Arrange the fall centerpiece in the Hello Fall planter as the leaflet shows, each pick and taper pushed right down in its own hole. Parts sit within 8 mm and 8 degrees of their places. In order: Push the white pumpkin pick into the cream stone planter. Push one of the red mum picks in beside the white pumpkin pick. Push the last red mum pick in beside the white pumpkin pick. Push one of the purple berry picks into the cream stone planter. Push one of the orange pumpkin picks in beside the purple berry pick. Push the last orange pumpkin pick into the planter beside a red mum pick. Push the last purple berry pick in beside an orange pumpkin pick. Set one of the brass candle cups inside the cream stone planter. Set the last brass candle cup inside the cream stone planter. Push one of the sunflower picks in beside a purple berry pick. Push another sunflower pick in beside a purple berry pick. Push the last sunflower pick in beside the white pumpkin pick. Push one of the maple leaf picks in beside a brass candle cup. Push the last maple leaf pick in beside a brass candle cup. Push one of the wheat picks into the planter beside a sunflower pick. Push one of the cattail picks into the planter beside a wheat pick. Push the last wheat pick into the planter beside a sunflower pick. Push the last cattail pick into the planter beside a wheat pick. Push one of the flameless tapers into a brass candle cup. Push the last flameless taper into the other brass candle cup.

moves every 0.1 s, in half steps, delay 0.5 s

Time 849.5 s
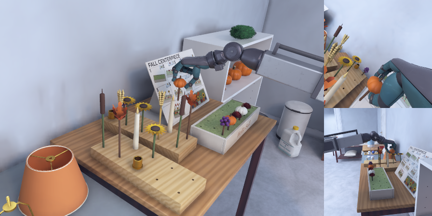C525 R530589503464593512412462529041t515518622i524573623m506573623r492529571l483531563e598557481

R608500544
R608500544501498497500
R608500544501496497500
R606500545
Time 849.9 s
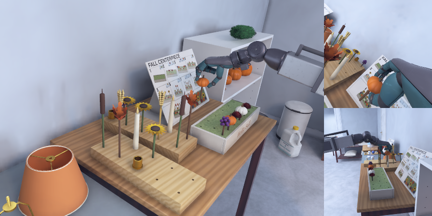C525 R551589510464593511411462527041t515518622i524573623m506573623r492529571l483531563e614557485

R608500546500498500500
R608502546499498498500
R605508543499496498500
R591518539
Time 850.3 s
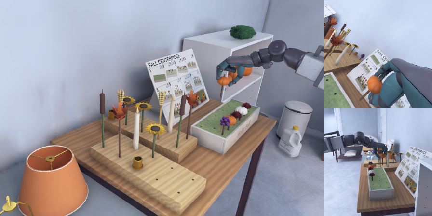C525 R574589518464593510411462526041t515518622i524573623m506573623r492529571l483531563e635557492

R572530531
R544548520
R518560509
R502562504
